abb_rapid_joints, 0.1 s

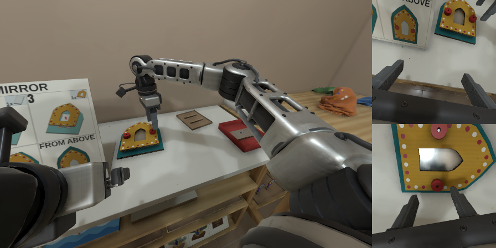R joints 104 32 -97 71 -79 95 135, 541 -201 83, 0 0 -100, 99 -10 0, 60. L joints 147 17 -112 139 -99 56 -70, 334 6 124, 63 -21 -74, -31 -95 0, 110. Torso joints 227. Base. Head -37 32. Camera 112 -53 342, 68 -51 -53, -60 -80 0
T_ROB_R: MoveAbsJ [104.5,32.3,-96.7,71.2,-79.1,94.8,134.6], vmax, fine, tool0;
T_ROB_R: g_MoveTo 60.2;
T_ROB_L: MoveAbsJ [147.2,16.6,-112.1,139.1,-99.4,56.4,-70.4], vmax, fine, tool0;
T_ROB_L: g_MoveTo 110.0;
Set_torso [226.6];
Set_base [0.0,0.0,0.0];
Set_head [-36.5,31.7];

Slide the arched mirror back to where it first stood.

T_ROB_R: MoveAbsJ [110.0,37.5,-97.5,79.4,-75.6,97.5,137.6], vmax, fine, tool0;
T_ROB_R: g_MoveTo 90.3;
T_ROB_L: MoveAbsJ [147.2,16.6,-112.0,139.0,-99.3,56.4,-70.5], vmax, fine, tool0;
